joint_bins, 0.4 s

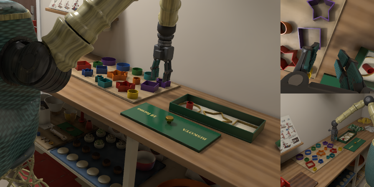R joints 149 29 9 109 -41 -49 33, 693 -345 99, 0 0 -100, -18 -98 0, 53. Torso joints 567. Base. Camera -545 -835 533, 84 40 -37, 46 -88 9

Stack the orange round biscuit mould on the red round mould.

111 105 150 115 141 129 143 121 127 128 128 128
